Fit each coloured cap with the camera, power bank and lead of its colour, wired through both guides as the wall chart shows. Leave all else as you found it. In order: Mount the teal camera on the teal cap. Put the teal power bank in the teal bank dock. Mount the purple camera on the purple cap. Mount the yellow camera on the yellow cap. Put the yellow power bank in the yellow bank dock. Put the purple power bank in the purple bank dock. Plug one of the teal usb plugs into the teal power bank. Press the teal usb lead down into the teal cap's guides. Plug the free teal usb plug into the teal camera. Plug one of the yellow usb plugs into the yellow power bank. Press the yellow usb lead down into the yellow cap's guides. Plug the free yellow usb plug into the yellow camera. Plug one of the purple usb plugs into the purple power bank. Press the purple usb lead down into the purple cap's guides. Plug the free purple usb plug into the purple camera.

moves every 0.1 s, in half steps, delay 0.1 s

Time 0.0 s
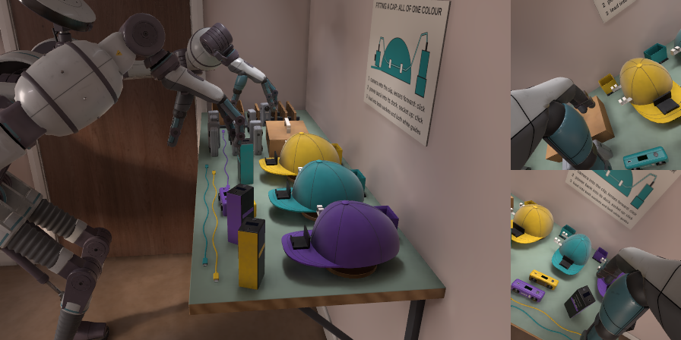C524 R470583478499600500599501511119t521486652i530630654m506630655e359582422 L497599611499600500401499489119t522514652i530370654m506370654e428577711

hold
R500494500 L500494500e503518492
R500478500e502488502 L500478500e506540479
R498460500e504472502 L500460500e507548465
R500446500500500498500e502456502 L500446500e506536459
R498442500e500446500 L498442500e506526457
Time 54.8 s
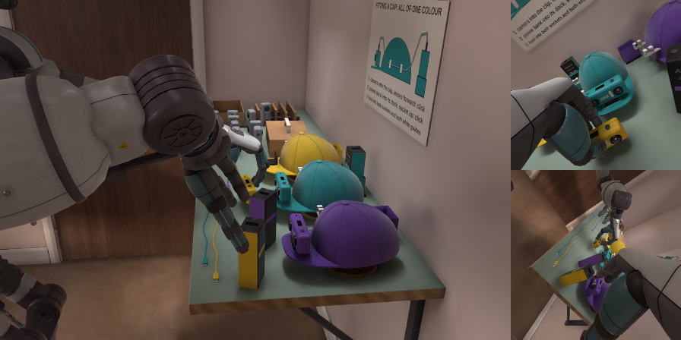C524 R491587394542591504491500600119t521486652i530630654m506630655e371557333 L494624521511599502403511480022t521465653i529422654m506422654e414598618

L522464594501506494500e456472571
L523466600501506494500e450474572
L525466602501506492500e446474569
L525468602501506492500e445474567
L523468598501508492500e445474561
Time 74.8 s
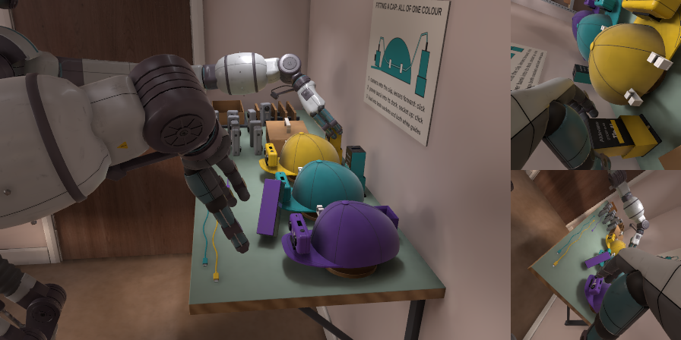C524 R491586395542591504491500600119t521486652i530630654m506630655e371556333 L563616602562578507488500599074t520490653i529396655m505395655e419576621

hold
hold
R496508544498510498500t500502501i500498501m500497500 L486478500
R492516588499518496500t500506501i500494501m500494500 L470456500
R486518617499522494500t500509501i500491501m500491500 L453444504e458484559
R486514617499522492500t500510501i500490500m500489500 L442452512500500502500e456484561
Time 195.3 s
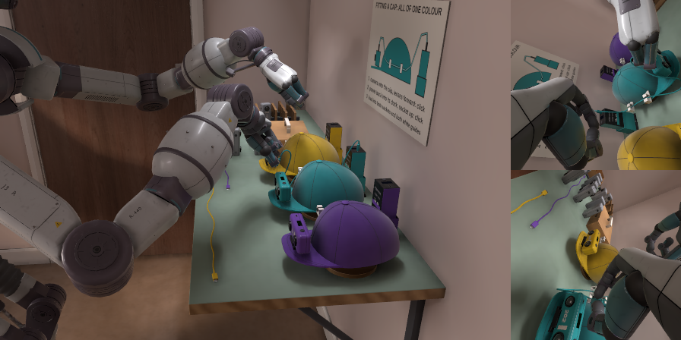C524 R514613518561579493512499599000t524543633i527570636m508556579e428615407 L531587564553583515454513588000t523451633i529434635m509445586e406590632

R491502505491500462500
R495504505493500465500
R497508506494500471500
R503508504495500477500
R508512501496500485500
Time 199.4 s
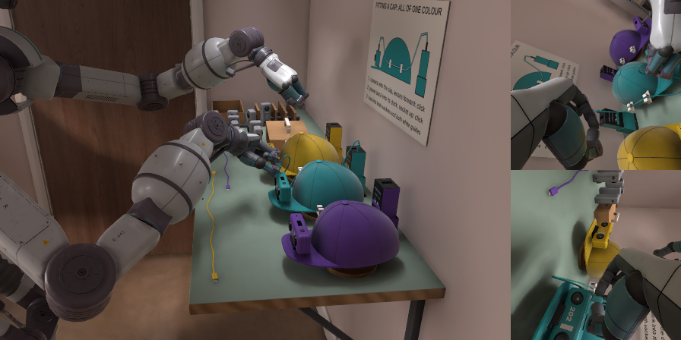C524 R516619519583554489512501599004t524541633i527575635m508554593e421624405 L531587564553583515454513588000t523451633i529434635m509445586e406590632

hold
hold
hold
hold
hold
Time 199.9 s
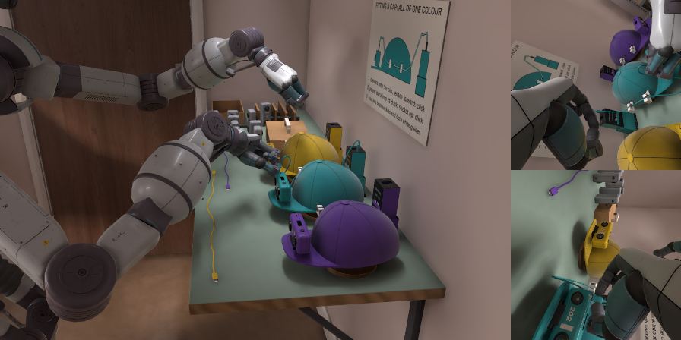C524 R516619519583554489512501599004t524541633i527575635m508554593e421624405 L531587564553583515454513588000t523451633i529434635m509445586e406590632

Rt500502500i500498500
Rt501505500i501495500
hold
Rt500504500i500495500
Rt500503500i500495500
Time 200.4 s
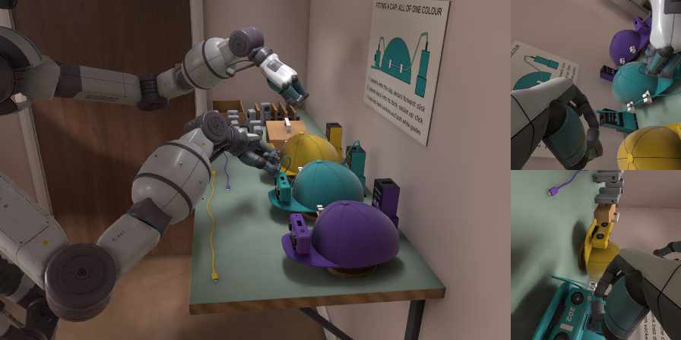C524 R516619519583554489512501599000t524545633i527571635m508554593e421624405 L531587564553583515454513588000t523451633i529434635m509445586e406590632

Rt500500499i500499499 Lt500498500
Rt501502498i501498498m500500498
Rt501505497i501496497m500499496
Lt501498499
Rt501506498i501495498m500500496
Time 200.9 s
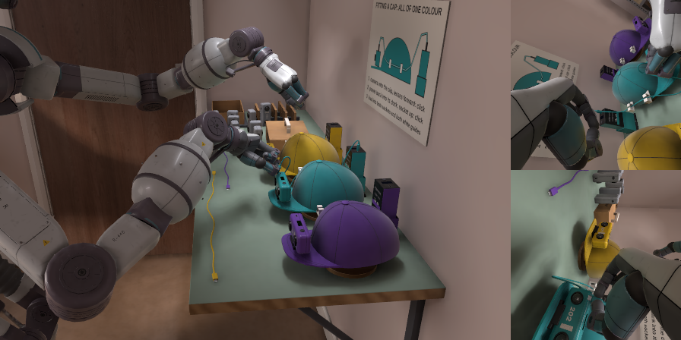C524 R516619519583554489512501599000t525545633i528570635m509554590e421624405 L531587564553583515454513588000t523450633i529434635m509445586e406590632

Rm500500496
Rm500500496
Rt500506497m500500496
Rm500500496
hold
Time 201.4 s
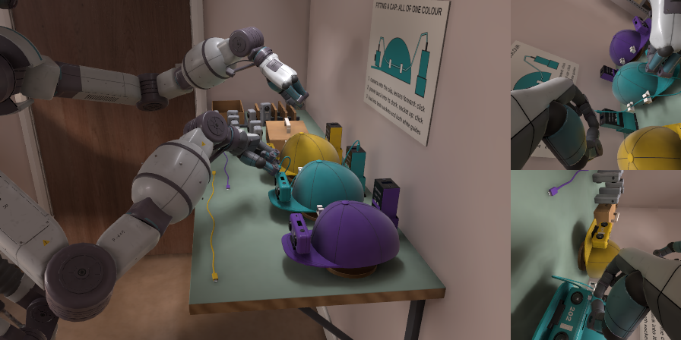C524 R515619519583554489512501599000t525545633i528570635m509554584e421624405 L531587564553583515454513588000t523450633i529434635m509445586e406590632

Rm500500497
hold
Rm500501498
R500496500 L502512486497502490500t500499499i500501500
R500492500 L505528464495504475500
R500488500m500502499 L505544448493508465500
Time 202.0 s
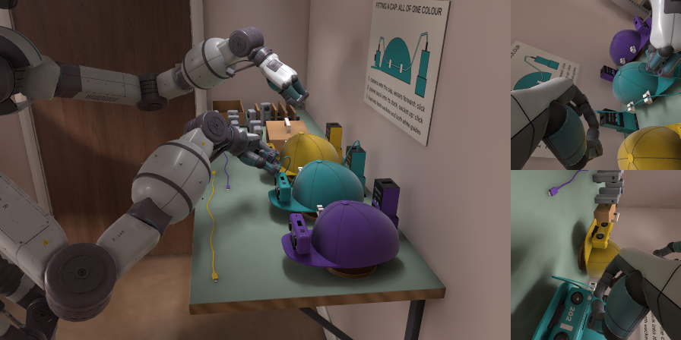C524 R515619519583555489512501599000t524545633i528570635m509554580e421624405 L532588562557581514456516588000t523450633i529434635m509445586e404594632

R500488500 L505544444491508460500
R500490500 L505544444491508458500
L505544444491508458500i500501499
L505540448493508463500
L506536456494506467500
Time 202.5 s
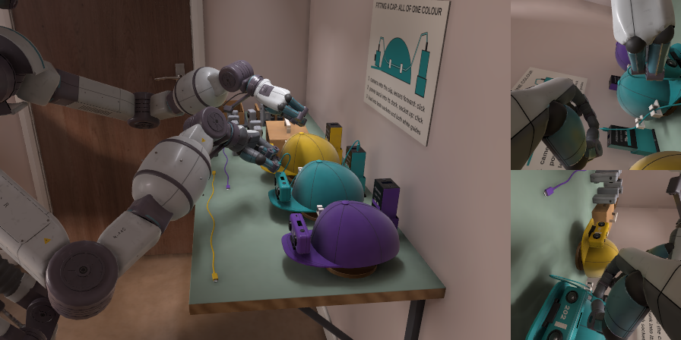C524 R515617519583554489512501599000t524545633i528570635m509556579e422623405 L534598548580559504470535589000t523450633i529434635m509445586e396612629

L505526466495504475500
L503520476496504481500
L502510486497502490500
hold
hold
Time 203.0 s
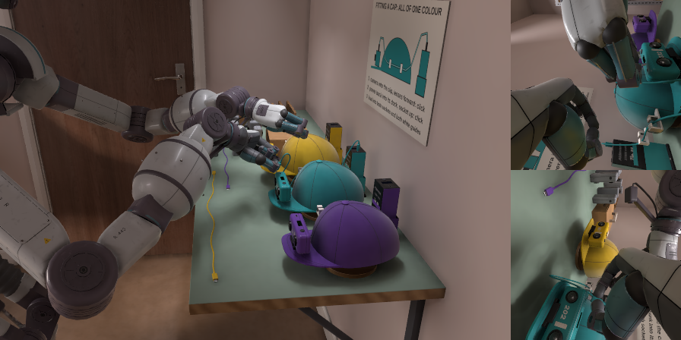C524 R515617519583554489512501599000t524545633i528570635m509556579e422623405 L535603541589546500479542588000t523450633i528434635m509445586e393619626

hold
R502500500498508488500
R504502501495514475500
R504504503494516467500t501507497i501494498
R504500503495516465500
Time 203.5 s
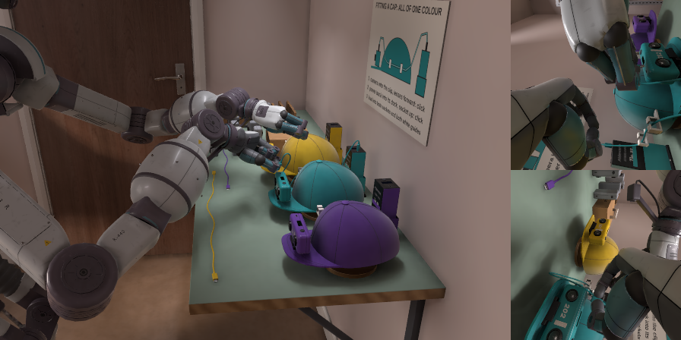C524 R516616519587546483518502598000t524545633i528570635m509556579e419628408 L535603541589546500479542588000t523450633i528434635m509445586e393619626

R504500503495518465500t501507496
R504500503494516467500i500495497
R502500502497510479500
R502500500497504490500
hold
